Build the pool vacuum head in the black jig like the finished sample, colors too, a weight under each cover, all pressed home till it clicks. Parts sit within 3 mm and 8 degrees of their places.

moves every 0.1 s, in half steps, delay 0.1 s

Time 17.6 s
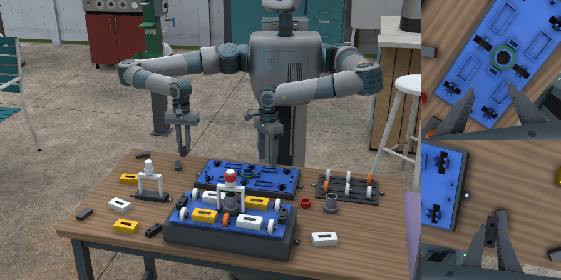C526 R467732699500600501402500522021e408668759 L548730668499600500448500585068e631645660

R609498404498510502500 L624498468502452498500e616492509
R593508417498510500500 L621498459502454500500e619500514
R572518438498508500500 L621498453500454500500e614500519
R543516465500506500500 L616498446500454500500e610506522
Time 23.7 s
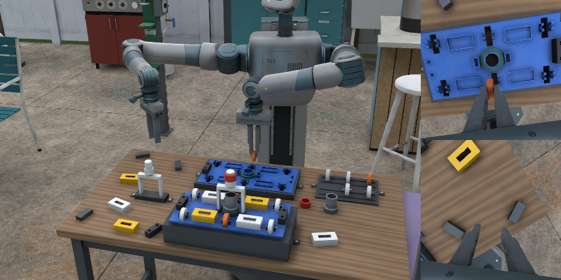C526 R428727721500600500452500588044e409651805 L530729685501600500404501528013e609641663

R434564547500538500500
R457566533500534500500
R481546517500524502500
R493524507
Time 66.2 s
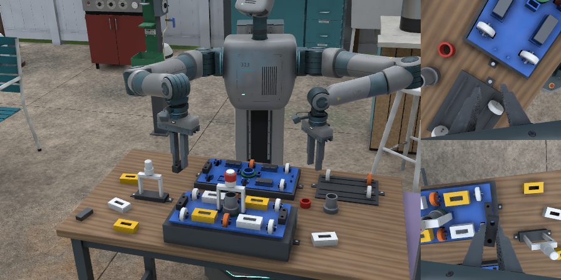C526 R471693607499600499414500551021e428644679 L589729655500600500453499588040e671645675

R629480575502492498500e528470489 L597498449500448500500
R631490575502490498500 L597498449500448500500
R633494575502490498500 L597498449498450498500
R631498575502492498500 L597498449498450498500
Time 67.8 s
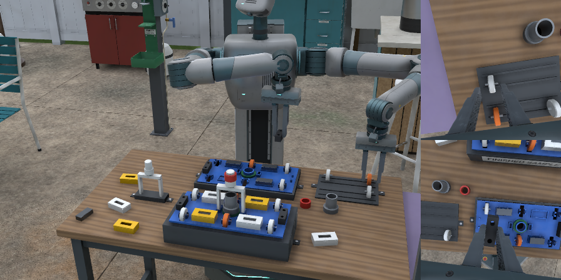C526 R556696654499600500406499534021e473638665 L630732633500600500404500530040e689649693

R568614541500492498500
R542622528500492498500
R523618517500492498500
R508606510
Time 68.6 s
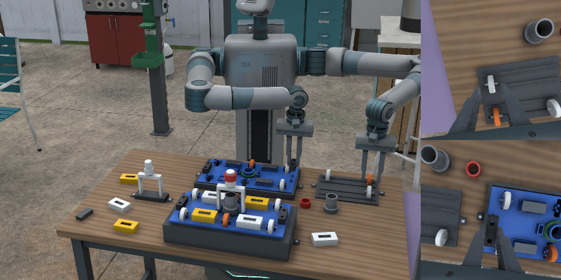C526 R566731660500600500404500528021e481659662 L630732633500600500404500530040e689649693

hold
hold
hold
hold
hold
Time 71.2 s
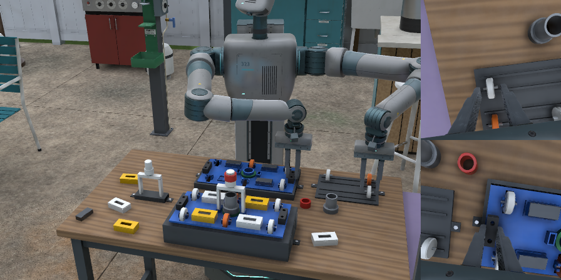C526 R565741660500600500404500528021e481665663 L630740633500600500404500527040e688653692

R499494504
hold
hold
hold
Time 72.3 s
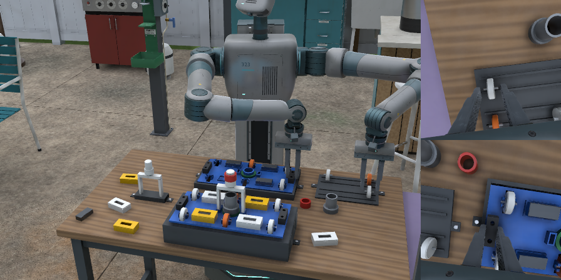C526 R565741660500600501404500528021e481665663 L630740633500600500404500527040e688653692

hold
hold
hold
hold
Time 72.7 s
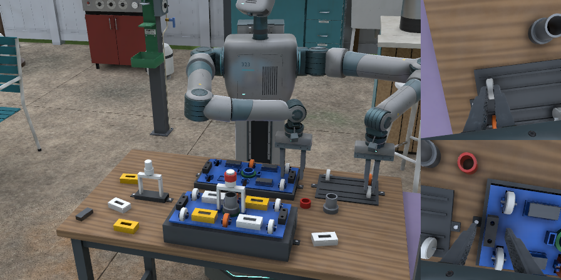C526 R565741660500600501404500528059e481665663 L630740633500600500404500527013e688653692

hold
R500476502498500500500 L500482502
R500450502498502500500 L495462503
R494416499498512500500 L482432511
R485394495500522500500 L462414519
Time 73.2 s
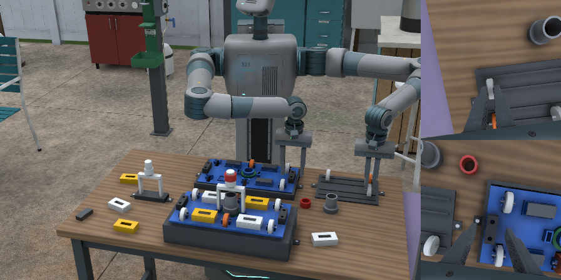C526 R566735660500600500405500530059e480661662 L629735633500600500404500527013e688651693

R464382483500530500500 L431414534
R444384471500536500500 L402428545e468462466
R417404456500538500500 L382448554e456464453
R396430448500540500500 L373464558e443468443
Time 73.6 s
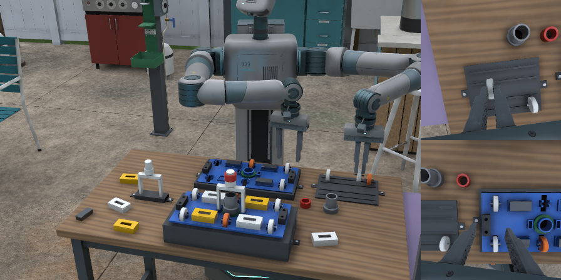C526 R558716655500600500412500547059e473650663 L616723639500600500404500527013e684645688

R380458443500540500500 L371478562e440474440
R372476444500540500500 L371486562
R370490445500538500500 L370494564
R367496447500538500500 L368496563500502502500
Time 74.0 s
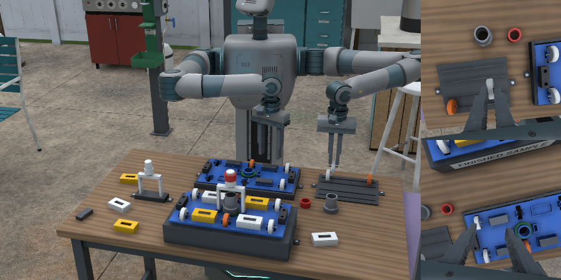C526 R538711646500600500425500566059e455647667 L595720649500600500404500527013e673641678

R365498449500538500500 L368498563
R364498453500540502500 L369498561e391482429
R362498456500540502500 L368498563
R361498460500540502500 L368498563
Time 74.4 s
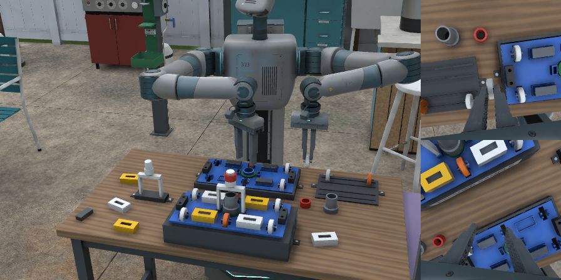C526 R516711637500600500442500581059e438648673 L573720659500600499404500527013e656638666

R360498464500540500500 L368498563
R359500468500538500500e416504550 L368498563
R358500474500538500500e419500552 L371498562
R358498476500538502500 L371498562
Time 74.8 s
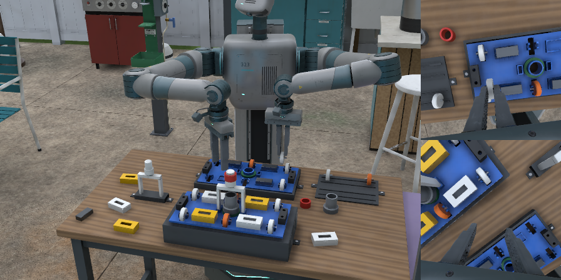C526 R492711631501600501461500592059e424649681 L551720669500600500404500527013e633636657

R359498480500540502500 L371498562e351490472
R359496484498540502500 L371500562
R358498488498540502500 L373498562
R359496492500540502500 L373498562
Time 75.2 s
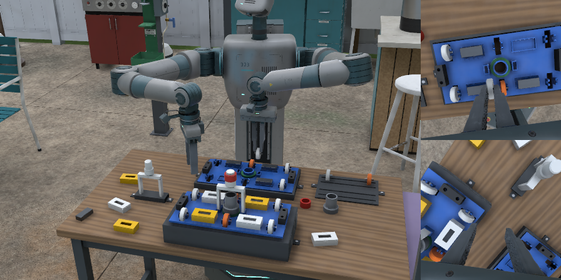C526 R468711628500600500483500599059e411649691 L530720679500600500404500527013e608634653

R359498494500540502500 L372500564500502500500
R360498499500538500500 L373506562
R359498503500538500500 L375518560
R358500506500538502500e456502553 L384530558e370526523
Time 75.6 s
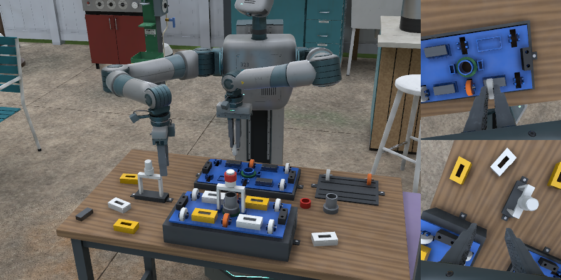C526 R445711627501600500506500600059e402651701 L508721689501600500404501528013e582635655

R360508511500540502500 L410546546e403534517
R363520513500540502500 L442554530e433538512
R373542515500540502500 L471542515e467530504
R388566514500538502500
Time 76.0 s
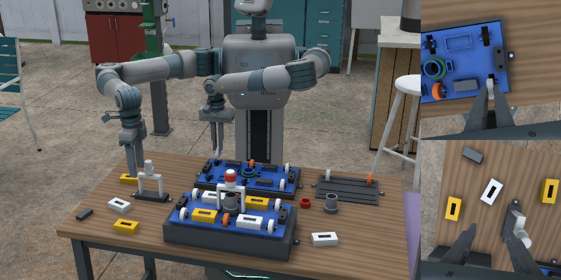C526 R421714628501600500528499596059e395652709 L496729695501600500404501528013e568640657

R410594514500538502500
R432610514500538502500
R459608511500536502500
R479590506498534502500
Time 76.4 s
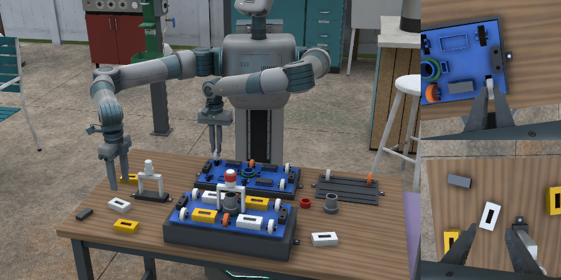C526 R408731630500600501549499587059e392659714 L495730695500600500404500528013e568640658

R493556503
R500526502498512500500
hold
hold
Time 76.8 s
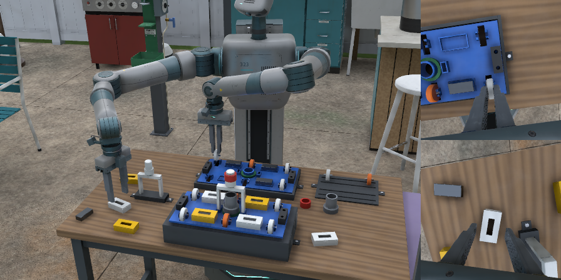C526 R407739631500600500557500582059e392662715 L495730695500600500404500528013e568640657

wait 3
R506496501 L506500501
R508496501
hold
hold
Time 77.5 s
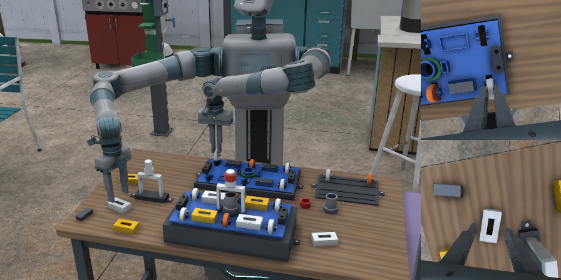C526 R407739630500600500557500582059e392662714 L496730695500600500404500528013e568640657

hold
R500508500 L504510503
R500520500 L506520503
R500536500 L506526503
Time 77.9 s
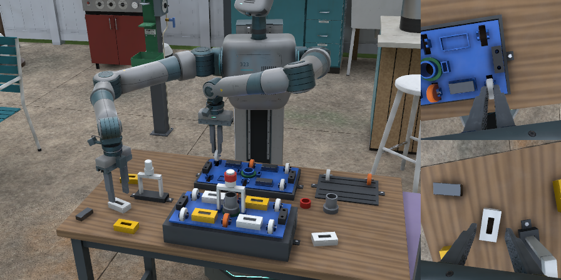C526 R408739630500600500557500582059e392663714 L496731695500600500404501528013e568641657

R502544502 L504524501
R502540502 L502526502
R502530502 L502532502
R502516502 L502536502
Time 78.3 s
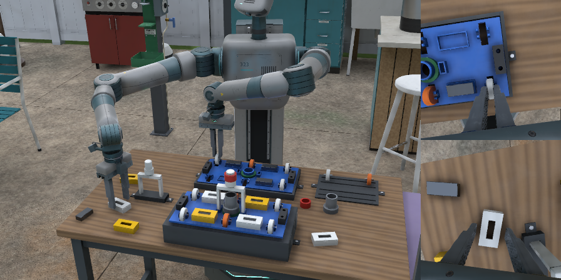C526 R407746630500600500557500582059e393666714 L496736695500600500404501528013e567645657

L502534500
L502532500
L502530500
L502516500
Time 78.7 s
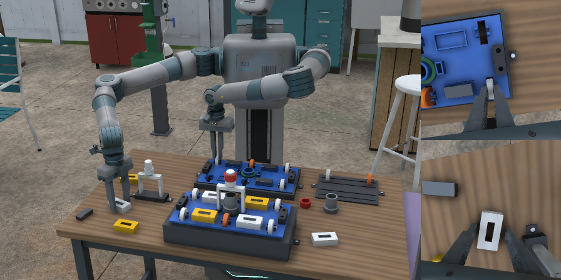C526 R408748631500600500557500582059e393666713 L496737695500600500404500528013e567646657

L502502500
L502498500
hold
hold
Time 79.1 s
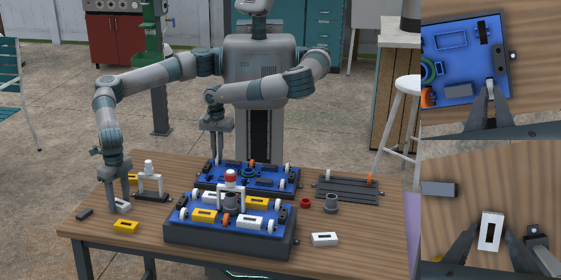C526 R407748630500600500557500582059e393666714 L496737695500600500404500528013e567646657

hold
hold
hold
R502498502500500500460 L502498502500500500519
R502498502500500500460
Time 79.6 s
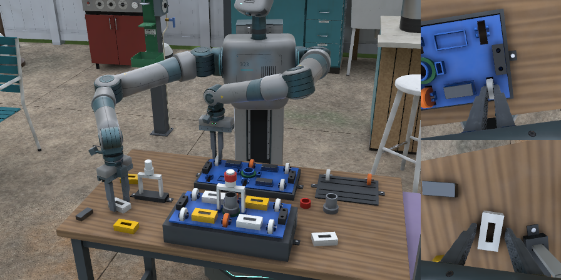C526 R407748630500600500557500582059e393666714 L496737695500600500404500528013e567645657

R502498502500500500460
hold
hold
R502496502500500502460
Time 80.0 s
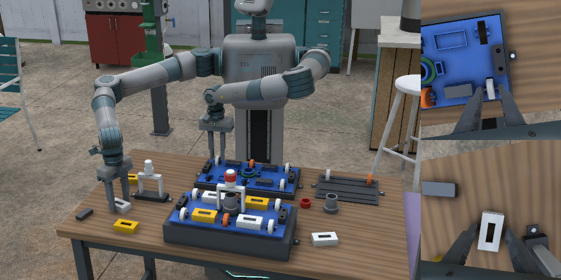C526 R407748630500600500557500582040e393666714 L496737695500600500404500528032e567645657

R502496500500500502490
R502496500500500500490
R502498500500500500490
hold
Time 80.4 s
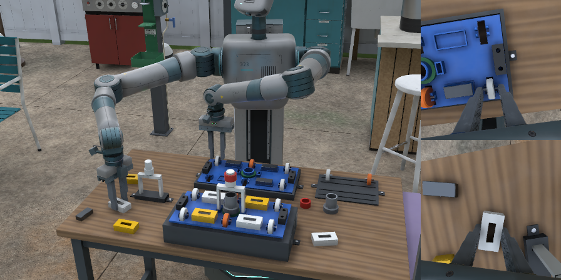C526 R407748630500600500557500582040e393666713 L496737695500600500404500528032e567645657

hold
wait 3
R502462502 L502482500
R502428502 L502464500
R502398502 L502448500
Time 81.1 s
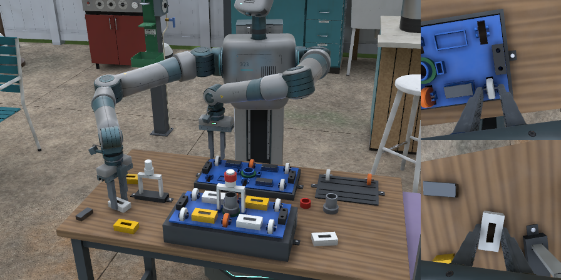C526 R407744630500600500557500582040e392664714 L496735695500600500404500528032e568644657

R503390505e500454498 L510446502e512464502
R507382505 L540452493e544466492
R513376506502496500500 L577462480e576472484
R528370515502494500500 L611474470e615480474
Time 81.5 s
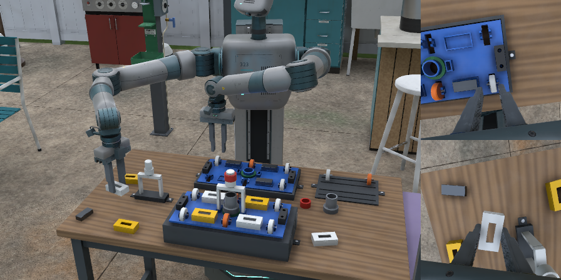C526 R408725631500600500557500582040e392656715 L501727694500600500404500528032e574638656

R545370522500492500500 L629484465e631486475
R566380537500492500500 L635492464e638492481
R584396550500492500500 L636496466e643494488
R603422562502492500500 L636498466
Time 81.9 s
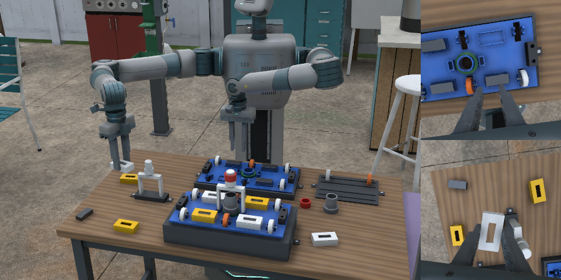C526 R417705635500600499553501585040e391649717 L522725688500600500404500528032e596636652

R616448568502492500500 L637498464
R623470572502492498500 L637498462
R627486572502492498500 L639498463
R629494575502492498500 L639500465
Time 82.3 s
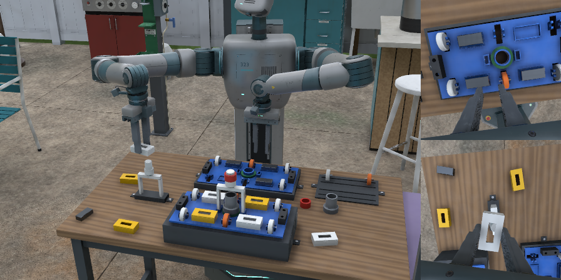C526 R436698646499600499549501587040e391646717 L544725681500600500404500528032e622636654

R631498575502492498500e514488478 L639500465
R631498575500492498500 L637502464500500500500
R633500573500492498500 L637502464e652510567
R633500573500492498500 L637504464e649510576
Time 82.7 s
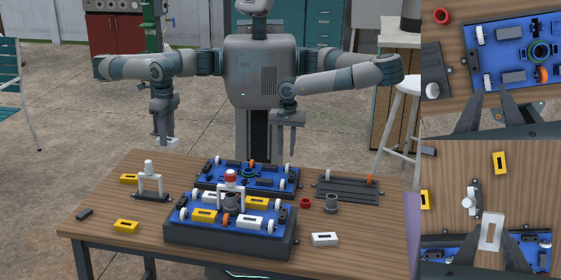C526 R457698658499600499545501589040e394644713 L567726675499600500404499528032e649638662

R633500573502490498500 L637506462
R631500575502490498500 L637512464
R631502575502492498500e557476431 L632516465
R629508575502492498500 L611524472
